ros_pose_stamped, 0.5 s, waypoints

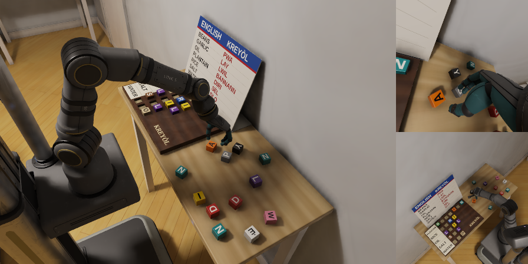R 469 -70 77, -16 12 -98, 76 -61 -20, 37, tips 12 15 105, 18 64 106, 3 64 105. Base. Camera 102 -632 755, 34 64 -69, 88 -47 0
pose: {position: {x: 0.4692, y: -0.0703, z: 0.0773}, orientation: {x: -0.897, y: -0.431, z: 0.045, w: 0.090}}
gripper: {position: 0.0366}
thumb: {thumb_x: 0.0122, thumb_y: 0.0147, thumb_z: 0.1048}
index: {index_x: 0.0178, index_y: 0.0641, index_z: 0.1057}
middle: {middle_x: 0.0033, middle_y: 0.0639, middle_z: 0.1054}
base: {forward: 0.0000, left: 0.0000, turn_left: 0.000}

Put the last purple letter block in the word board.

pose: {position: {x: 0.5147, y: -0.2281, z: 0.0612}, orientation: {x: -0.764, y: -0.645, z: 0.013, w: 0.018}}
thumb: {thumb_x: 0.0122, thumb_y: 0.0149, thumb_z: 0.1049}
middle: {middle_x: 0.0033, middle_y: 0.0632, middle_z: 0.1054}
base: {forward: 0.0000, left: -0.0001, turn_left: -0.001}
